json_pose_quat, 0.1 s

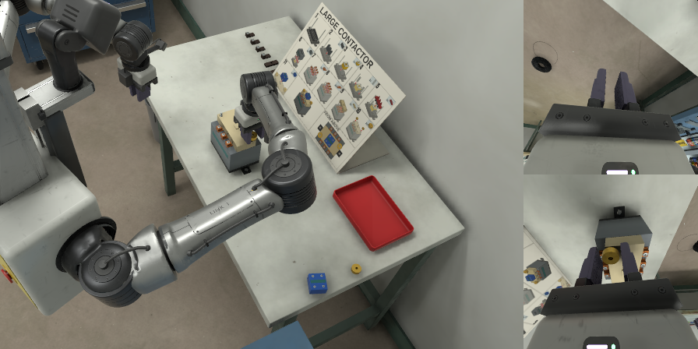R 580 -83 131, 0 -1 -100, -97 24 0, 31. L 431 198 175, 0 0 -100, 2 -100 0, 18. Base. Camera -124 -655 1188, 48 35 -81, 69 -72 9
{"right": {"position": [0.580, -0.083, 0.131], "rotation": [0.004, 0.617, -0.787, 0.003], "gripper": 0.031}, "left": {"position": [0.431, 0.198, 0.175], "rotation": [0.000, -1.000, -0.012, 0.000], "gripper": 0.018}, "base": [0.000, 0.000, 0.000]}

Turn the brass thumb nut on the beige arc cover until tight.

{"right": {"position": [0.580, -0.083, 0.129], "rotation": [0.004, 0.619, -0.786, 0.003], "gripper": 0.037}}
